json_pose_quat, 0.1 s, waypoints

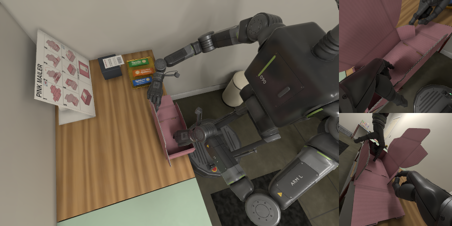R 458 -217 821, 23 44 -87, 39 78 50, 0, tips 33 78 94, 28 110 121, 6 41 64, -10 37 59, -22 37 54. L 366 6 828, -27 -11 -96, -94 26 23, 69, tips 15 12 123, 13 -100 125, 7 -44 74, -10 -40 66, -22 -39 60. Base. Camera 561 226 1665, -17 -40 -90, -96 29 6
{"right": {"position": [0.458, -0.217, 0.821], "rotation": [0.061, 0.222, 0.940, 0.250], "gripper": 0.000, "thumb": [0.033, 0.078, 0.094], "index": [0.028, 0.110, 0.121], "middle": [0.006, 0.041, 0.064], "ring": [-0.010, 0.037, 0.059], "little": [-0.022, 0.037, 0.054]}, "left": {"position": [0.366, 0.006, 0.828], "rotation": [0.140, 0.608, -0.781, -0.040], "gripper": 0.069, "thumb": [0.015, 0.012, 0.123], "index": [0.013, -0.100, 0.125], "middle": [0.007, -0.044, 0.074], "ring": [-0.010, -0.040, 0.066], "little": [-0.022, -0.039, 0.060]}, "base": [0.000, 0.000, 0.000]}

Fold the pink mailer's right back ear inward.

{"right": {"position": [0.418, -0.170, 0.821], "rotation": [0.086, 0.323, 0.911, 0.242], "thumb": [0.033, 0.079, 0.094], "index": [0.029, 0.110, 0.121], "ring": [-0.010, 0.037, 0.058]}, "left": {"position": [0.361, 0.009, 0.812], "rotation": [0.161, 0.608, -0.775, -0.067], "gripper": 0.073, "thumb": [0.015, 0.011, 0.123], "index": [0.018, -0.112, 0.121], "ring": [-0.010, -0.041, 0.066], "little": [-0.021, -0.039, 0.060]}}
